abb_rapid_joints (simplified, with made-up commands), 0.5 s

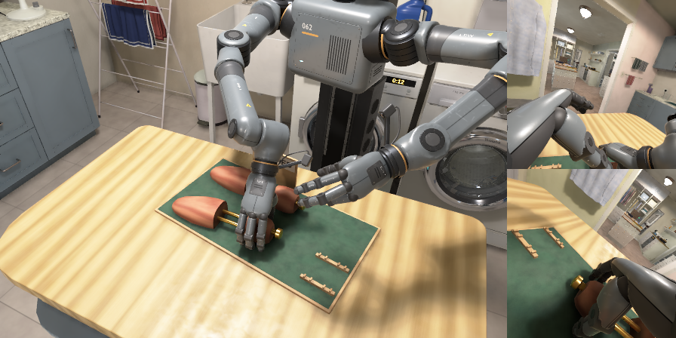R joints 86 9 -80 44 -113 50 -136, 653 178 28, -1 3 -100, 95 31 0, 79, tips 17 -1 124, 28 93 125, 6 95 125, -17 94 121. L joints 65 100 -85 109 36 12 115, 631 282 216, 26 -79 -55, -96 -18 -19, 95, tips 16 10 123, 28 -100 125, 6 -104 125, -13 -40 66. Torso joints 630. Camera 1146 548 698, -61 -49 -62, -63 78 0
T_ROB_R: MoveAbsJ [86.2,8.6,-80.2,43.6,-112.6,50.1,-136.4], v10, fine, tool0;
T_ROB_R: g_MoveTo 78.9;
T_ROB_R: Set_thumb [16.8,-1.5,123.6];
T_ROB_R: Set_index [27.8,93.3,124.8];
T_ROB_R: Set_middle [5.6,94.6,124.8];
T_ROB_R: Set_ring [-16.8,93.7,121.3];
T_ROB_L: MoveAbsJ [64.6,99.6,-85.1,109.5,36.0,12.3,115.3], v10, fine, tool0;
T_ROB_L: g_MoveTo 95.4;
T_ROB_L: Set_thumb [16.4,9.8,122.8];
T_ROB_L: Set_index [28.5,-100.2,125.4];
T_ROB_L: Set_middle [5.6,-104.0,124.9];
T_ROB_L: Set_ring [-13.1,-40.1,66.3];
Set_torso [630.1];

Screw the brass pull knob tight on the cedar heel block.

T_ROB_R: MoveAbsJ [90.6,13.9,-78.4,50.2,-110.0,55.2,-136.0], v150, fine, tool0;
T_ROB_R: g_MoveTo 96.0;
T_ROB_R: Set_thumb [16.8,-10.5,122.6];
T_ROB_R: Set_index [28.6,103.7,124.3];
T_ROB_R: Set_middle [5.6,104.5,124.8];
T_ROB_R: Set_ring [-17.9,103.3,121.4];
T_ROB_L: MoveAbsJ [64.6,99.6,-85.1,109.5,36.1,12.2,115.3], v10, fine, tool0;
T_ROB_L: g_MoveTo 96.0;
T_ROB_L: Set_thumb [16.6,9.5,122.8];
T_ROB_L: Set_index [28.4,-103.9,124.0];
T_ROB_L: Set_middle [5.6,-104.0,125.0];
T_ROB_L: Set_ring [-13.2,-40.1,66.4];
